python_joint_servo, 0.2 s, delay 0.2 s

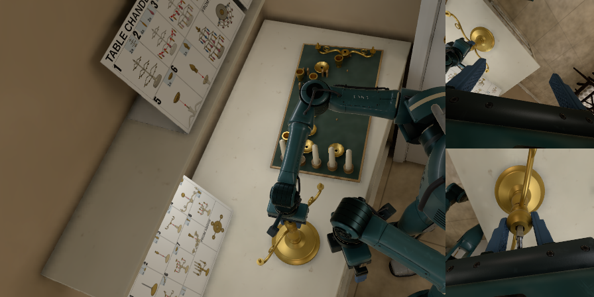R joints 97 29 -100 90 -84 83 0, 496 -112 181, 0 0 -100, 86 -51 0, 39. L joints 153 21 -121 79 -35 102 -133, 399 122 520, 0 0 -100, 0 100 0, 110. Torso joints 436. Base. Camera 525 443 1626, 7 -52 -85, -95 22 -21
right.servo_j([1.692, 0.501, -1.748, 1.565, -1.463, 1.455, 0.008])
right.gripper.move(0.039)
left.servo_j([2.673, 0.375, -2.107, 1.379, -0.603, 1.779, -2.320])
left.gripper.move(0.110)
torso.move(0.436)
base.move(0.000, 0.000, 0.000)

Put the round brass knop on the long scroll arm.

right.servo_j([1.690, 0.501, -1.748, 1.565, -1.465, 1.452, 0.008])
right.gripper.move(0.052)
